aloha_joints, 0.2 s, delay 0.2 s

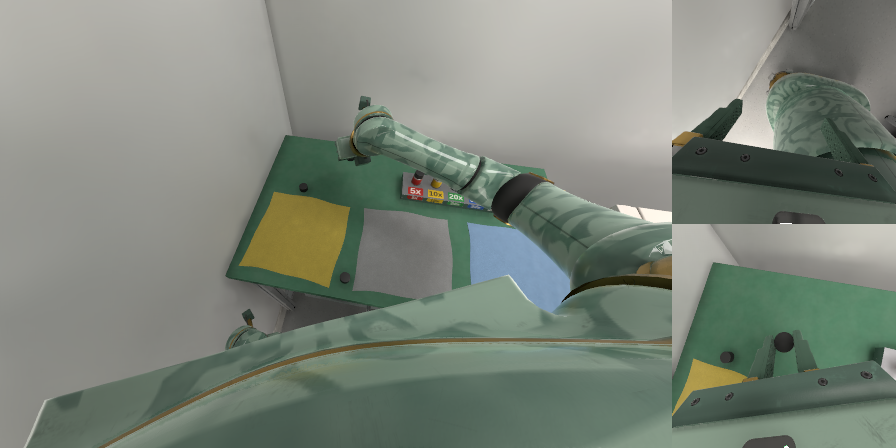R joints 51 32 -56 98 53 -91 -102, 587 -174 885, 58 1 -82, 2 -100 0, 26. L joints -21 1 -12 90 15 -74 35, 178 183 559, 0 1 -100, 0 -100 -1, 110. Torso joints 334. Base. Camera 130 -16 1352, 46 -12 -88, -24 -97 0
[-0.365, 0.025, -0.218, 1.579, 0.268, -1.299, 0.610, 1.00, 0.896, 0.558, -0.978, 1.712, 0.925, -1.589, -1.777, 0.23, 0.334, 0.000, 0.000, 0.000]

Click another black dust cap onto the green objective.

[-0.365, 0.025, -0.218, 1.579, 0.267, -1.300, 0.610, 1.00, 0.799, 0.759, -0.920, 1.873, 0.943, -1.629, -1.634, 0.00, 0.334, 0.000, 0.000, 0.000]
